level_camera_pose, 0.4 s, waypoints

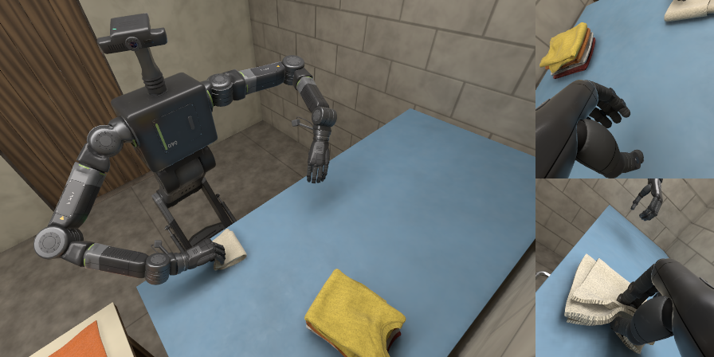R -260 886 556, 38 89 26, 73 -46 51, 6, tips 15 31 125, 22 52 126, 3 53 126, -13 48 122, -28 49 109. L 99 780 828, -9 100 2, 21 0 98, 46, tips 15 -16 124, 21 -77 125, 4 -78 125, -13 -77 122, -27 -80 109. Base. Camera 1712, -6 69 72, 100 9 0
R435721389538589526573454551006t500500500i500500500m500500500r500500500l500500500 L525695457491600502521500598046t500500500i500500500m500500500r500500500l500500500 B500500500

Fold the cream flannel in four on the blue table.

R436718390537589526574455551000t502522493i498487495m501492497r500499499 Lt500501500l500500499
